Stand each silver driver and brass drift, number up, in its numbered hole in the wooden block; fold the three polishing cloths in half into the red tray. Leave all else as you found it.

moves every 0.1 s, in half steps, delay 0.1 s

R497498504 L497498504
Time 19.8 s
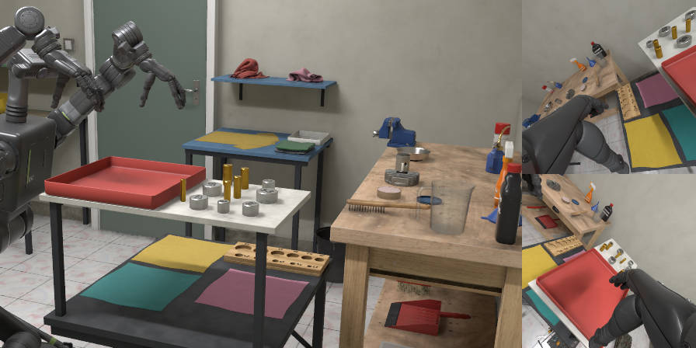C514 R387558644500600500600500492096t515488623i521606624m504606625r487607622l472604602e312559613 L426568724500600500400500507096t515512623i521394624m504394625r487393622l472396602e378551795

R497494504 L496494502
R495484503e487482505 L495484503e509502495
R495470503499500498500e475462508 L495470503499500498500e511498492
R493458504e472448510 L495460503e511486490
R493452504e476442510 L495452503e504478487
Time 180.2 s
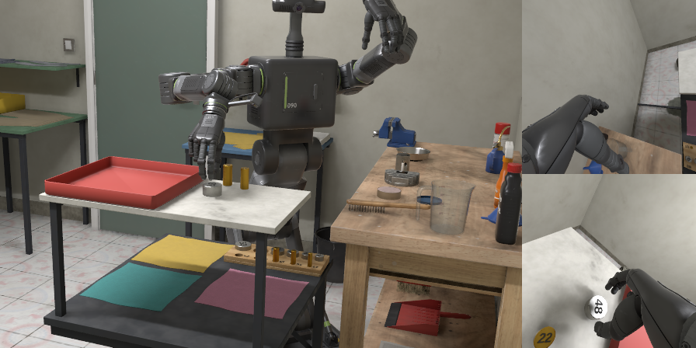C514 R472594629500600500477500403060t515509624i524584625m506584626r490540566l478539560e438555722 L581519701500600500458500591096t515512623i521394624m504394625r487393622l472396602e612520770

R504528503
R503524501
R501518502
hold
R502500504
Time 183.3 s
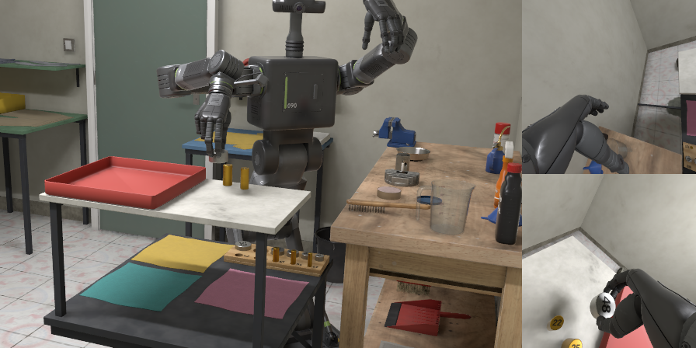C514 R476581636500600500477499403041t515518624i525574626m506573625r490541557l478541551e437550723 L581519701500600500458500591096t515512623i521394624m504394625r487393622l472396602e612520770

R542492589
R542496589
R542498589
R542502589502502499500
R542508589502504499500
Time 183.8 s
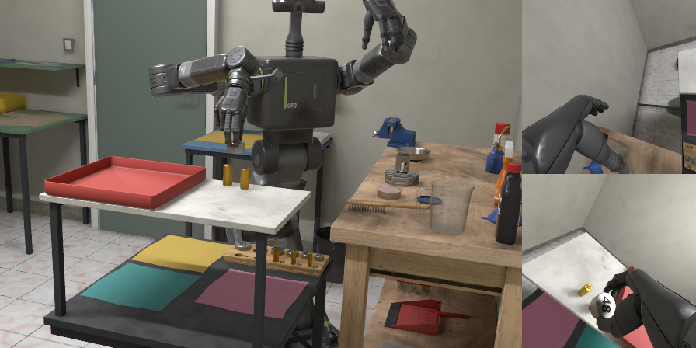C514 R487580659500600499477499403041t515518624i525574626m506573625r490542556l478542551e430550728 L581519701500600501458500591096t515512623i521394624m504394625r487393622l472396602e612520770

R543518586502506499500
R539528583502508499500
R536534578502508499500
R529546568502510499500
R521564552503510501500e506512495
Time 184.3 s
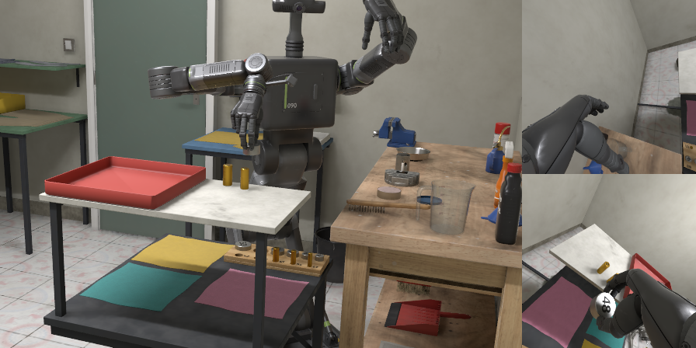C514 R496587679500600499471499404041t515518624i525574626m506573625r490542556l478542551e429551728 L581519701500600501458500591096t515512623i521394624m504394625r487393622l472396602e611520770

R511578539501510502500e504514495
R504584529500510500500e503526501
R500588527500510500500e504530498
R500590525500512500500
R502588526500512500500
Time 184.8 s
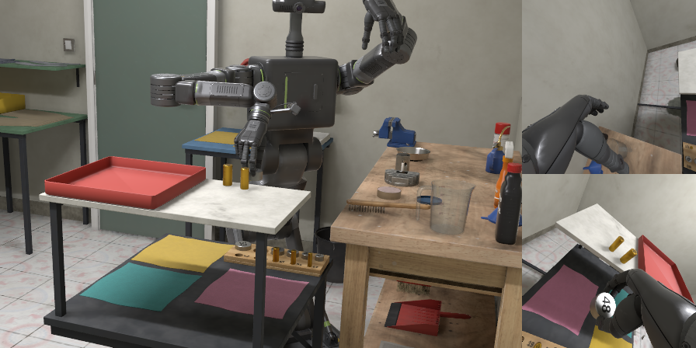C514 R498609688500600500462500408041t515518624i525574626m506573625r490542556l478542551e430557727 L581519701500600500458500591096t515512623i521394624m504394625r487393622l472396602e611520770

R502590526502512499500
R502588530500510500500
R504582538500510500500
R507578548500508500500
R513574554500508500500
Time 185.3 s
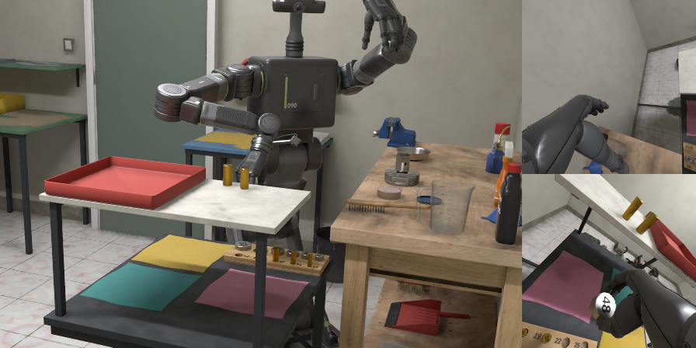C514 R498631695500600500453500412040t515518624i525574626m506573625r490542556l478542551e434566725 L581519701500600500458500591096t515512623i521394624m504394625r487393622l472396602e611520770

R514570558500508500500
R515570562500508500500
R515568562500508500500
R515570562500506500500
R514570561500506500500e538548498
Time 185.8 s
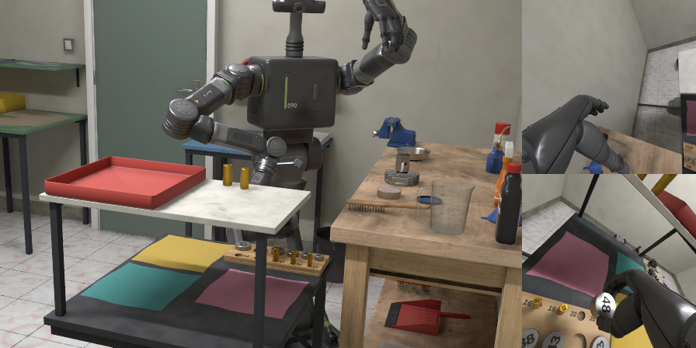C514 R502652711500600500446500416040t515518624i525574626m506573625r490542556l478542551e441578724 L581519701500600500458500591096t515512623i521394624m504394625r487393622l472396602e611520770

R515570564500506500500e545544495
R514564561e552528487
R511554551e549518486
R508542532e535516493
R505534518
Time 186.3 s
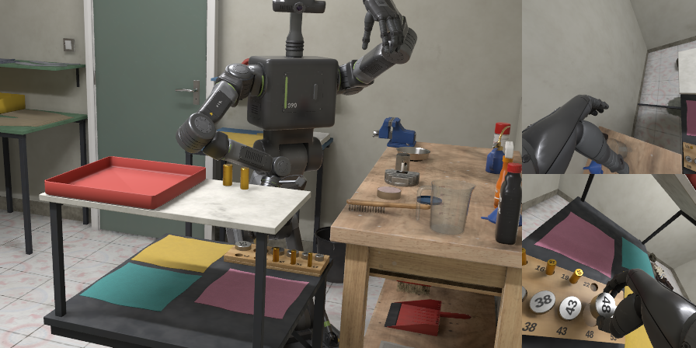C514 R505669725500600500444500417040t515518624i525574626m506573625r490542556l478542551e453588722 L581519701500600500458500591096t515512623i521394624m504394625r487393622l472396602e611520770

R502522508
R500508504
hold
hold
hold
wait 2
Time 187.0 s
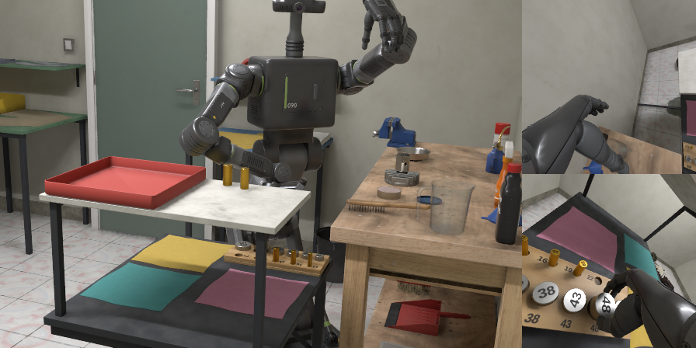C514 R505674727500600500444500417040t515518624i525574626m506573625r490542556l478542551e456591722 L581519701500600500458500591096t515512623i521394624m504394625r487393622l472396602e611520770

R501498502
hold
R501498502
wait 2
R501500502
R501504502
R501506502
R498504501
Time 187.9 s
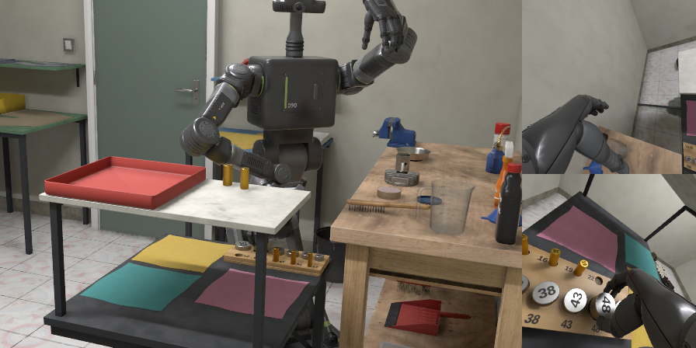C514 R505675726500600500444500417040t515518624i525574626m506573625r490542556l478542551e456591722 L581519701500600500458500591096t515512623i521394624m504394625r487393622l472396602e611520770

hold
hold
R501498502
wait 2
R502498504i498487497m500489497r500501499
R502500504
hold
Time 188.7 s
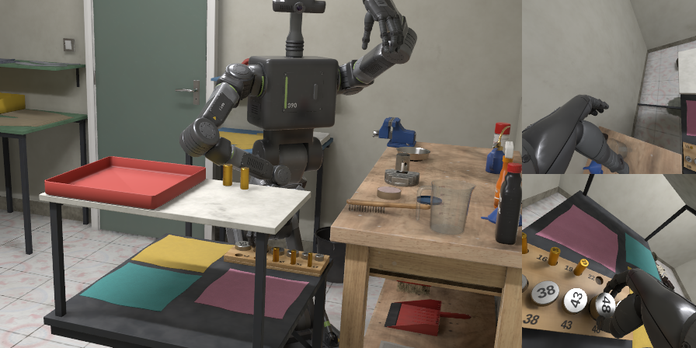C514 R505676726500600500444500417041t515518624i524574626m506573626r490542556l478542551e456591722 L581519701500600500458500591096t515512623i521394624m504394625r487393622l472396602e611520770

R501502502
R501502502
R501502502
R502502504
R502502504
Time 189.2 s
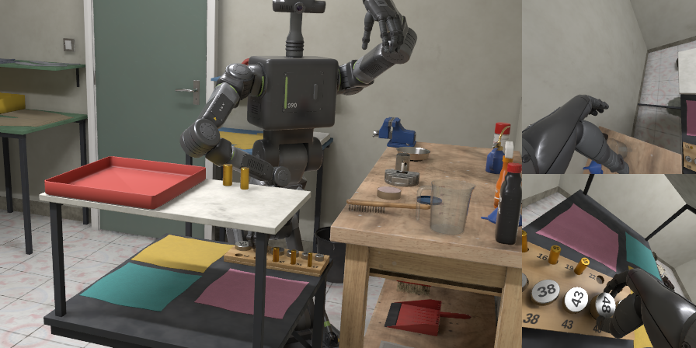C514 R505677726500600500444500417041t515518624i524574625m506574626r490543556l478542550e456592722 L581519701500600500458500591096t515512623i521394624m504394625r487393622l472396602e611520770

R501502502
R501502502
hold
R501498502
hold
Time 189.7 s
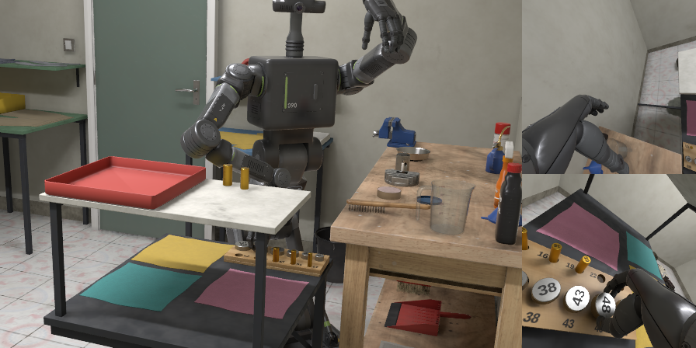C514 R505678726500600500444500417041t515518624i524574625m506574626r490543556l478542550e456593723 L581519701500600500458500591096t515512623i521394624m504394625r487393622l472396602e611520770

hold
R501498502t501512498i499494499m500494499
Rt500499500i500499500m500499500
Ri500501500m500501500
Rt500499500i500502500m500502500
Rt500499500i500503500m500503500
Rt500498500i500503500m500503500
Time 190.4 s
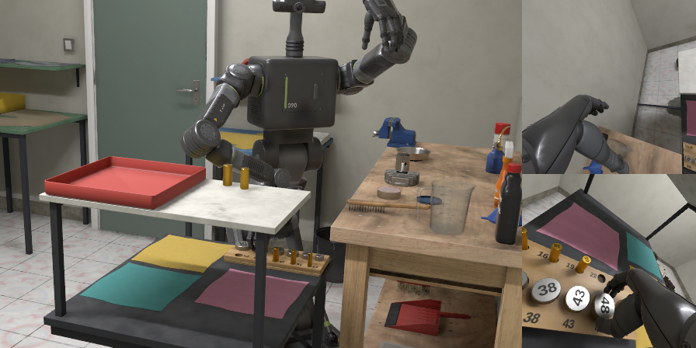C514 R505678726500600500444500417045t515515624i524576626m506575626r490543556l478542550e457593723 L581519701500600500458500591096t515512623i521394624m504394625r487393622l472396602e611520770

Rt500495500i500506500m500507500r500499504l500499503
Rt500496500r500499503
Rt500498500m500504499r500498507l501498506
Rm500501499r500499504l501499503
Rl501498503
